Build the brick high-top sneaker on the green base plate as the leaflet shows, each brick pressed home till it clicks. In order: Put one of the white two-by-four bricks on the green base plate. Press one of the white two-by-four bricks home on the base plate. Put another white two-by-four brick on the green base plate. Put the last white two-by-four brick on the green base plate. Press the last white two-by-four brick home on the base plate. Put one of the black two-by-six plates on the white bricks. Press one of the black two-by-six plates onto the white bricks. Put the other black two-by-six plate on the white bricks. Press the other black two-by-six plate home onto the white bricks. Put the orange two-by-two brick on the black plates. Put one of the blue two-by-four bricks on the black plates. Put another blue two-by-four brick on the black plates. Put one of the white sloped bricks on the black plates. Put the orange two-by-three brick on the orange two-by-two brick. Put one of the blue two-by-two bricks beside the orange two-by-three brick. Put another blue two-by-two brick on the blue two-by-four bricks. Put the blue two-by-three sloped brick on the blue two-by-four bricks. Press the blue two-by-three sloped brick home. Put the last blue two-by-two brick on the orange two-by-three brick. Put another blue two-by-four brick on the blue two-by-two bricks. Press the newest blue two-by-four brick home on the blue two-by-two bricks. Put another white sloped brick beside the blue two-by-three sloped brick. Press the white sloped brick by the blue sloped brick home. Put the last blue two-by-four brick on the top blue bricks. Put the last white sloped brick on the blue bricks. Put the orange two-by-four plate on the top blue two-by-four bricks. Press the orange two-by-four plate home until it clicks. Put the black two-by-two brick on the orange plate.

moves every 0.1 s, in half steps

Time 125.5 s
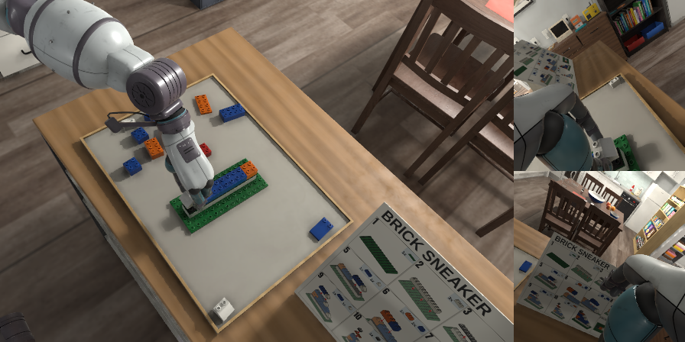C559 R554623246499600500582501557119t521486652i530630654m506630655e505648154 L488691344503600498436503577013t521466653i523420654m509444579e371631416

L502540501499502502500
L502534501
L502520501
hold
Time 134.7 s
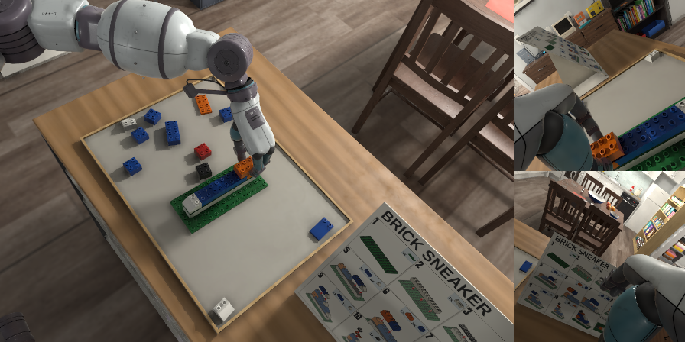C559 R554623246499600500582501557119t521486652i530630654m506630655e505648154 L519692367502600497439503579013t522465653i524420654m509444578e395642409

L504496505501494498500
L502502504
L502506501500498500500
L500506500500498500500
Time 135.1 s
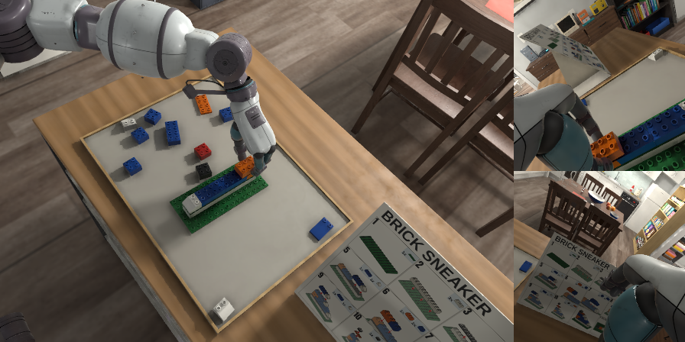C559 R553623246499600500582501557119t521486652i530630654m506630655e505648154 L520692367502600498437503577013t523465653i524420654m509444578e394642409

L503504499500496500500
L502504501500502500500
L499506502500508500500
L499510502500504500500
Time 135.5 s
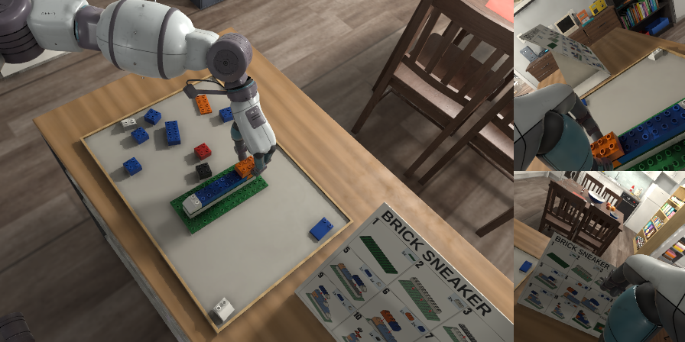C559 R553623246499600500582501557119t521486652i530630654m506630655e505648154 L520692367503600498438503578013t523465653i524420654m509444578e395643409

L500514500500498500500
L500520500
L500524500499498502500
L500524500
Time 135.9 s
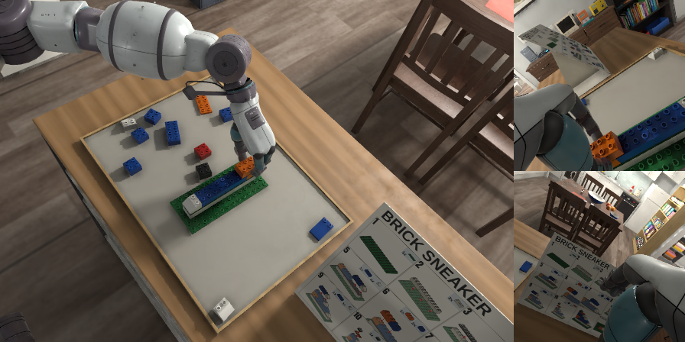C559 R553623246499600500582501557119t521486652i530630654m506630655e505648154 L520693367503600497437504578013t522465653i524420654m509444578e395644409

hold
L500520500
hold
Lt503482495i502517495
L500516500t501494499i501506499
L500510500t500501500i500499500
L500508500
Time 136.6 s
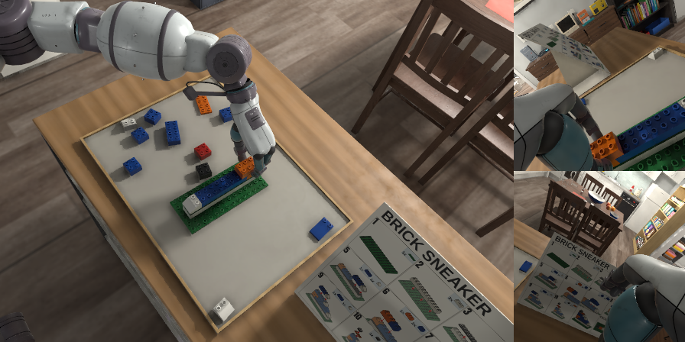C559 R553623246499600500582501557119t521486652i530630654m506630655e505648154 L520694367502600497437503578015t522467653i524418655m509444578e395644409

L500506500t500501500
L500498500i500499500
L500490500t501502500i500497500e500490500
L500470500t500504500i499496500e501478498
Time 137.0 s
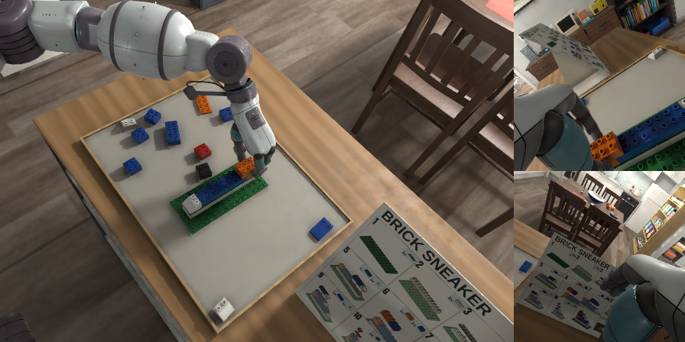C559 R554623246499600500582501557119t521486652i530630654m506630655e505648154 L520693367502600497437503577018t522468653i524416654m509444578e395643409

L497454501t501502500i500499500e498476499
L486460500t499504500i499497500m500501505e485478504
L464484502i499497500m500502509
L436494505m500501510
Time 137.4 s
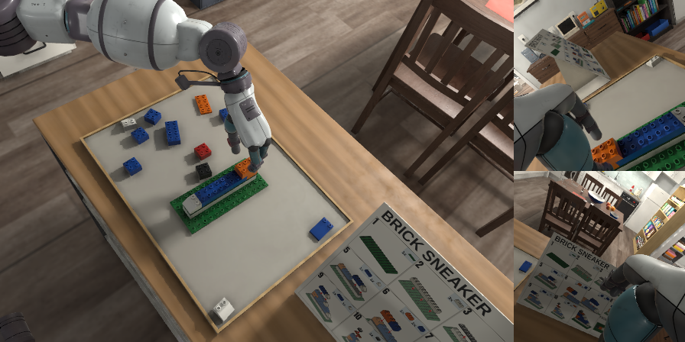C559 R554623246499600500582501557119t521486652i530630654m506630655e505648154 L514686368502600498437503578023t522472653i522412655m509446585e391639410

L409496508500498500500m500500508
L391500510i500499500m499500506e395500537
L380506510m499500503e385498533
L378514509499498502500m500500502e382504528
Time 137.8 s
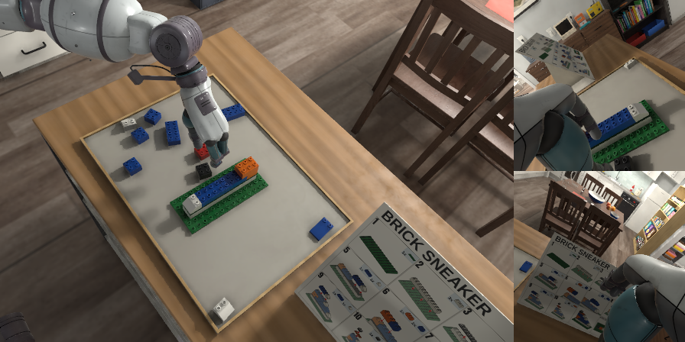C559 R554623246499600500582501557119t521486652i530630654m506630655e505648154 L491687370503600498436503577024t521473653i522411655m508446592e370639417

L381518508m500500501e383510522
L381530508e385520516
L384534510e384520510
L392538509499498502500e393522504
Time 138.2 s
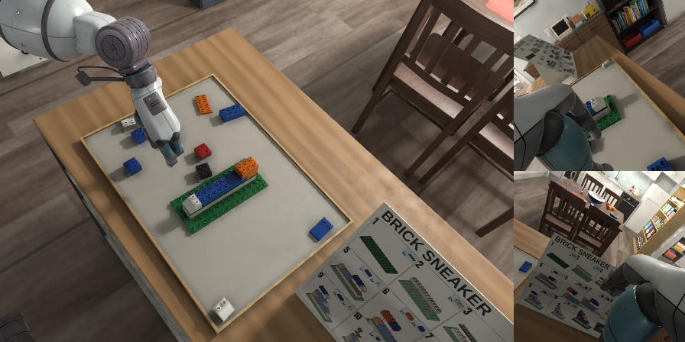C559 R554623246499600500582501557119t521486652i530630654m506630655e505647154 L466693371503600498435503576024t521473653i522411655m508446593e345642421

Re502502504 L403540507e403522499
L431530506e425514497
L456520504
L478514500498500503500
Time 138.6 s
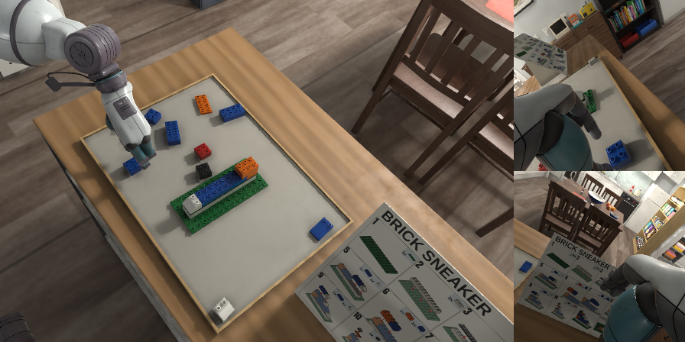C559 R553623246499600500582501557119t521486652i530630654m506630655e505648154 L453699372503600498434504575024t521473653i522411655m508446593e328646421

L494504501
hold
hold
L493516493
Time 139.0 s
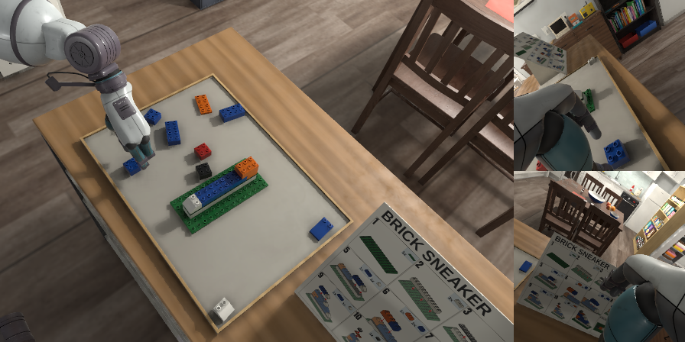C559 R554623246499600500582501557119t521486652i530630654m506630655e505648154 L453699372502600497434504575024t521473653i522411655m508446593e328646421

L486532485t500499500i500501500
L489536488t500496500i500504500
L496528495
L500516500t500496500i500504500
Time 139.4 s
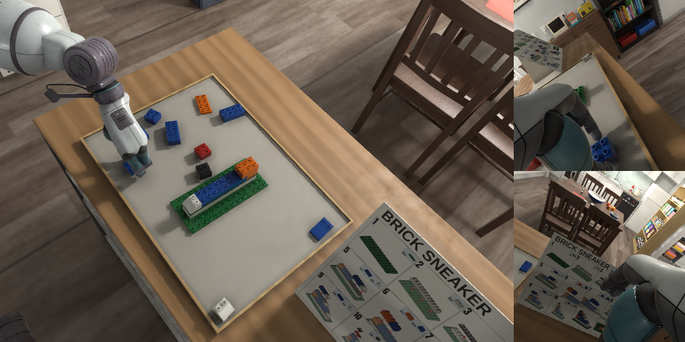C559 R554623246499600500582501557119t521486652i530630654m506630655e505648154 L451706370502600497434503575019t522470653i523414655m508446593e326648420

Lt500497500i500504500
Lt500497500i501504500
Lt500497500i501505500
Lt500497500
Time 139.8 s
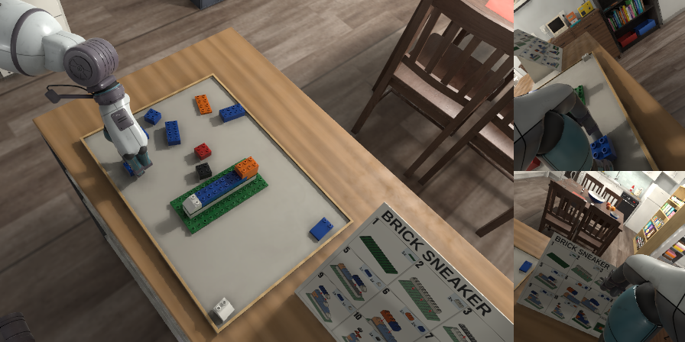C559 R554623246499600500582501557119t521486652i530630654m506630655e505648154 L451706370502600497434504575015t522467653i523418655m508446593e326649420

Li500504499
L500498500t501487497i502513497m500500497
L500488500t502478493i503521493m500501496
L503476499t502475492i503523492
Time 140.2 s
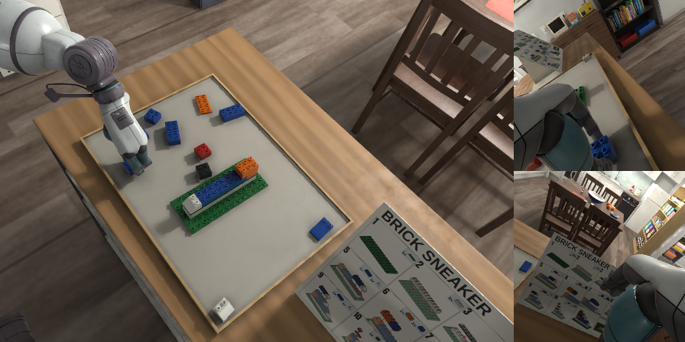C559 R554623246499600500582501557119t521486652i530630654m506630655e505648154 L451704370502600497434504575012t522465653i524419654m508446590e326648420

L514472497t502475492i503524492m500500496e516484501
L533472494500502500500i504524492m500500496
L564462488m500500496
L591454484500502500500m500500496
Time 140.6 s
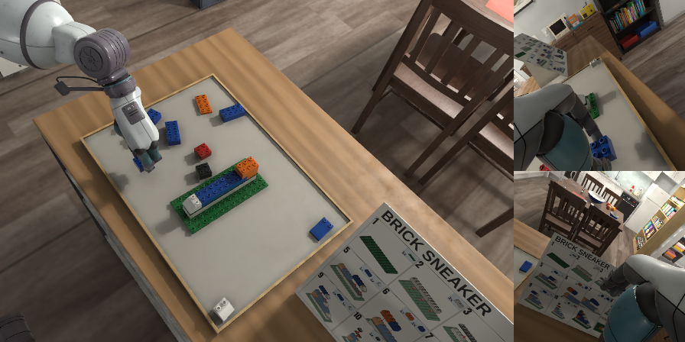C559 R553623246499600500582501557119t521486652i530630654m506630655e505648154 L460697368502600497435504576011t521465653i524420654m509446585e334645421

L612448482e618472498
L621452479500502500500m500500496e627472492
Re500500500 L627458478501502498500e629476484
L630468477501502498500t504476493m500499497e631478475
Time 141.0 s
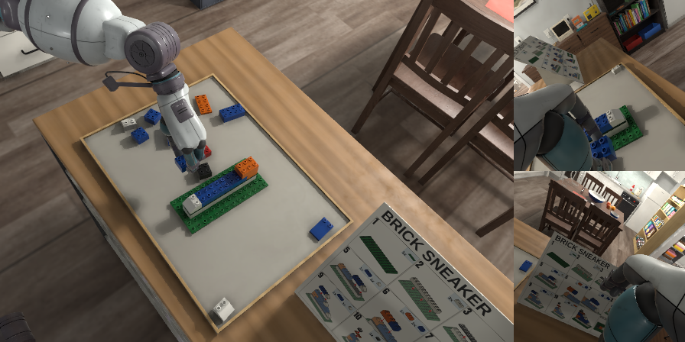C559 R554623246499600500582501557119t521486652i530630654m506630655e505648154 L486687364502600497436504577012t521465653i524420654m509446581e360640420

L624478478501502498500
L611494479501502498500
L585500485m500499499
L556504492
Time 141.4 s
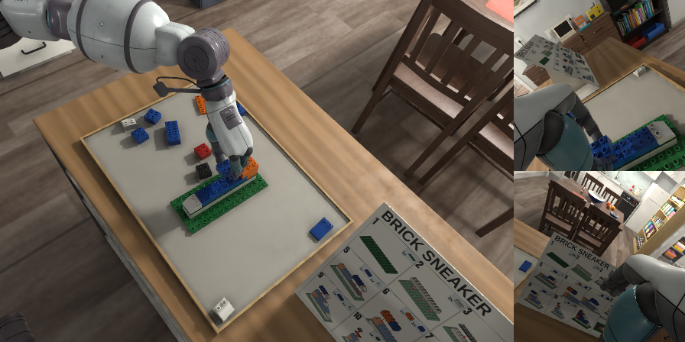C559 R554623246499600500582501557119t521486652i530630654m506630655e505647154 L508685360501600497437503578012t522465653i524420654m509445579e384639413

L526520501501500498500e523502491
L508538503
L501538503
L501528503
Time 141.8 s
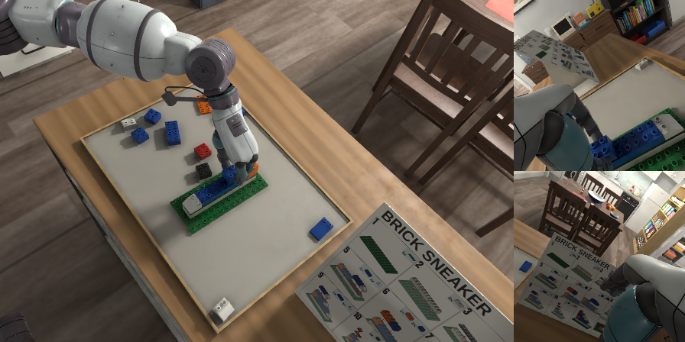C559 R554623246499600500582501557119t521486652i530630654m506630655e505648154 L510692361502600497438503578013t522465653i524420654m509444579e387641412

L502514501
L500506500501500498500
L500506500
hold
hold
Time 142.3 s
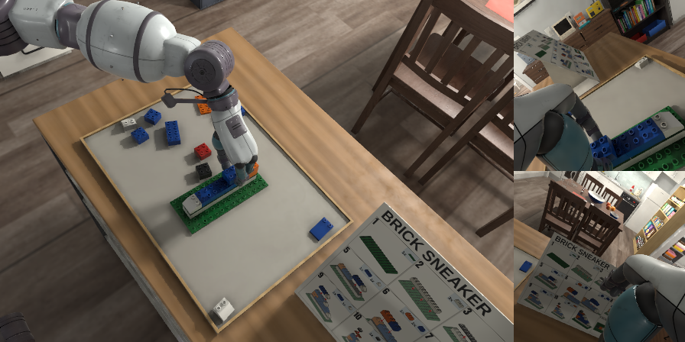C559 R553623246499600500582501557119t521486652i530630654m506630655e505648154 L510692361503600498437504578013t522465653i524420654m509444579e387642412

L500502500
L502498501
L504496501
L507496500500502500500
L504502501
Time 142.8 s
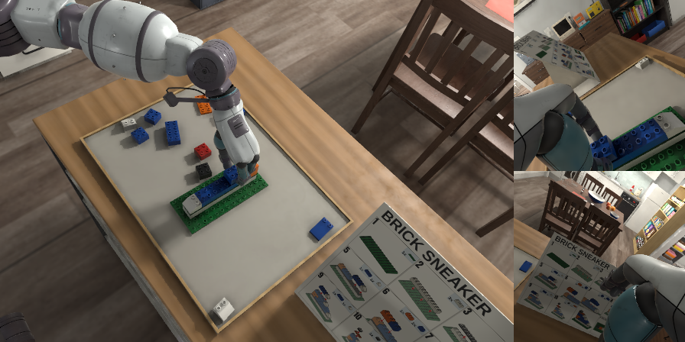C559 R554623246499600500582501557119t521486652i530630654m506630655e505648154 L511692361502600497438504579013t522465653i524420654m509444579e388642412

L502508501
L500506500500496500500
hold
L501504503500502500500
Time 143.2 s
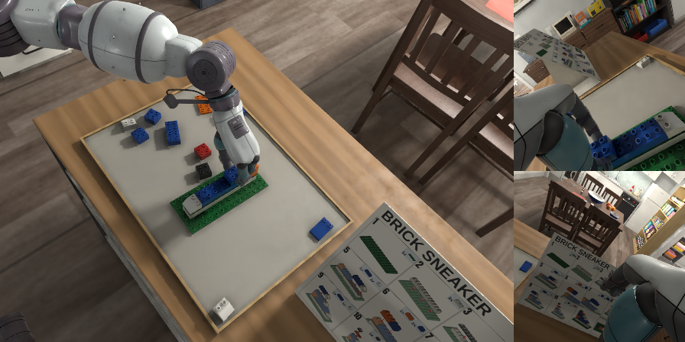C559 R553623246499600500582501557119t521486652i530630654m506630655e505648154 L511693361502600498437503578013t522465653i524420654m509444579e388642412

L501504503500508500500
L499508502500504500500
L500514500500498500500e500498500
L500520500
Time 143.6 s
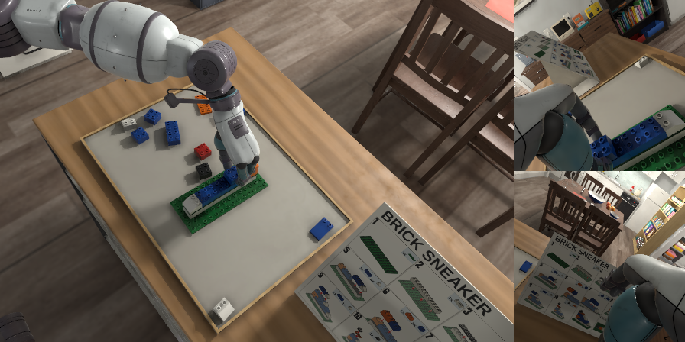C559 R553623246499600500582501557119t521486652i530630654m506630655e505647154 L511693361503600498438504579013t522465653i524420654m509444579e388642412

L500524500
L500526500
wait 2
L500516500499500502500t501488497i502513497
L500512500t501500500i500501500
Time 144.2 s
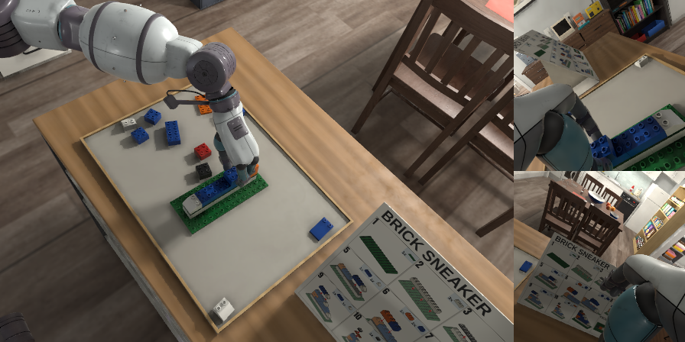C559 R553623246499600500582501557119t521486652i530630654m506630655e505647154 L511694361503600497438504578013t522465653i523419654m509444579e388642412

L500508500t500501500i500499500
L500506500
L500502500t500500499i500499500
L500492500t500501500
